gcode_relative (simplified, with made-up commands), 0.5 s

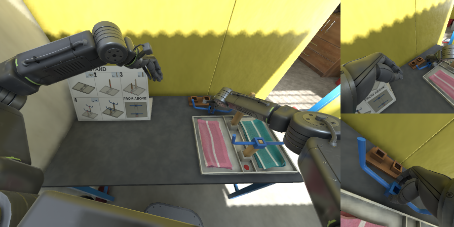R 677 -127 48, 0 0 -100, 100 2 0, 29, tips 13 17 105, 18 59 106, 3 59 105, -11 58 102, -23 55 92. L 523 131 326, 1 -43 -90, -100 -2 0, 0, tips 13 -37 105, 18 -45 106, 4 -42 105, -11 -42 102, -23 -44 92. Base. Camera 131 15 608, 63 12 -77, 19 -98 0

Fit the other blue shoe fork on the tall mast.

T1 G91 G1 X-0.4 Y0.0 Z16.9 A0.0 B0.0 C0.0 S14.0
